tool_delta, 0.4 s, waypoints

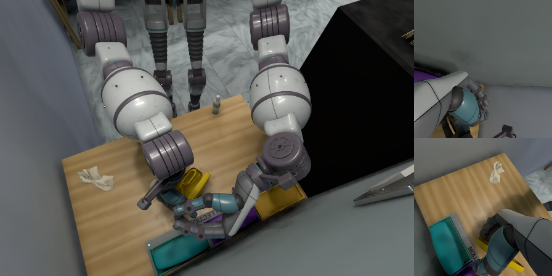R -30 665 93, 49 75 -45, -63 66 41, 60, tips 21 16 153, 34 99 154, 10 95 154. L -21 494 51, -100 5 -5, -7 -68 73, 5, tips 21 -45 153, 34 -70 154, 9 -71 155. Base. Camera 743, 6 90 43, 100 -6 0

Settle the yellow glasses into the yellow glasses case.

R486505506500500500503t500500500i500500500m499506501 L500500499500500500499t500501500m500500500 B500500500
